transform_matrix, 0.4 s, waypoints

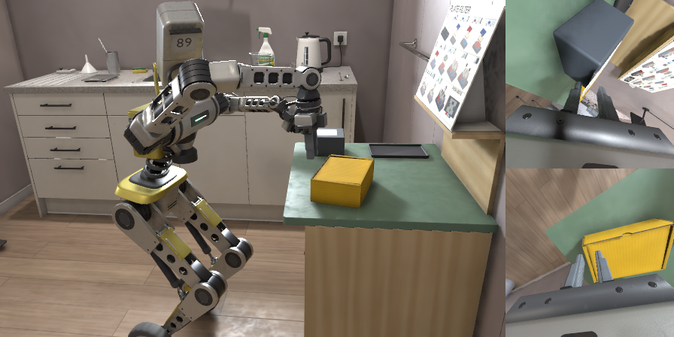R 521 -97 943, 8 0 -100, 3 100 0, 22. L 397 312 882, 79 -53 -30, 41 10 90, 29. Base. Camera 821 -1190 1348, -38 85 -37, 92 39 -4
right matrix: -0.996 0.032 0.084 0.521 0.032 0.999 0.000 -0.097 -0.084 0.003 -0.996 0.943; gripper: 0.022
left matrix: 0.453 0.414 0.790 0.397 0.840 0.100 -0.534 0.312 -0.300 0.905 -0.303 0.882; gripper: 0.029
base: 0.000 0.000 0.000

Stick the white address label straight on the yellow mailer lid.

right matrix: -0.996 0.032 0.084 0.521 0.032 0.999 0.000 -0.097 -0.084 0.002 -0.996 0.943
left matrix: 0.453 0.414 0.790 0.398 0.840 0.100 -0.534 0.313 -0.300 0.905 -0.302 0.888; gripper: 0.000
